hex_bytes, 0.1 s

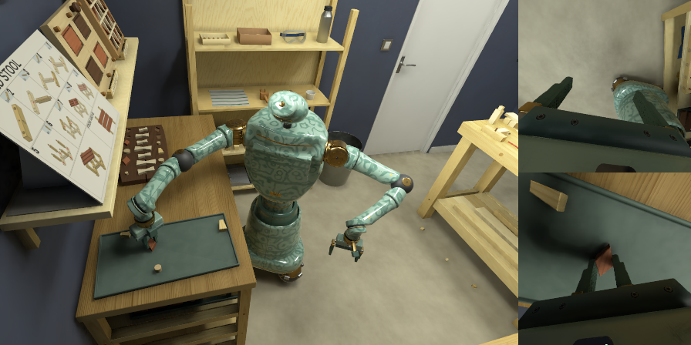R -342 977 708, 0 100 0, 67 0 74, 28. L 488 1168 822, 0 100 0, -97 0 26, 110. Base. Camera 1869, 5 64 76, 100 -8 0

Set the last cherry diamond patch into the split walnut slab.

7FB8037C6800800800FF1800800800800800800000800800800
